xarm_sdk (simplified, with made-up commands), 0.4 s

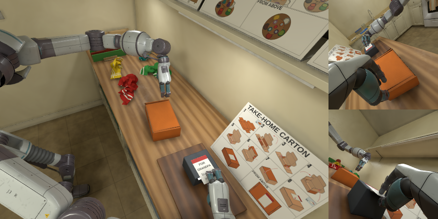R 862 -406 952, 23 77 -59, 17 56 81, 8, tips 21 43 154, 30 71 155, 6 71 155. L 787 120 996, 0 -1 -100, -3 100 -1, 24, tips 22 -36 153, 30 -80 155, 6 -80 155. Base. Camera 594 -669 1659, 18 69 -70, 97 -23 2
right.set_servo_cartesian([862.3, -406.0, 951.9, 126.1, 0.0, 163.2])
right.set_gripper_position(58)
right.move_thumb(21.0, 42.7, 153.6)
right.move_index(30.1, 70.9, 154.7)
right.move_middle(5.7, 71.5, 155.2)
left.set_servo_cartesian([787.0, 119.6, 996.1, -179.6, 0.2, -178.6])
left.set_gripper_position(170)
left.move_thumb(21.5, -35.8, 153.0)
left.move_index(29.8, -79.8, 154.8)
left.move_middle(5.9, -80.2, 154.6)
base.move(0.0, 0.0, 0.0)

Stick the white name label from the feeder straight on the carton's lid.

right.set_servo_cartesian([862.4, -405.3, 955.8, 126.3, -0.1, 163.2])
right.set_gripper_position(0)
right.move_thumb(22.1, 53.0, 150.7)
right.move_index(29.3, 59.5, 151.9)
right.move_middle(6.1, 67.2, 152.6)
left.set_servo_cartesian([787.4, 119.5, 995.9, -179.6, 0.2, -178.6])
left.move_thumb(21.8, -35.9, 153.1)
left.move_index(29.7, -80.1, 154.8)
left.move_middle(5.9, -80.3, 154.7)
base.move(0.0, -0.2, 0.0)
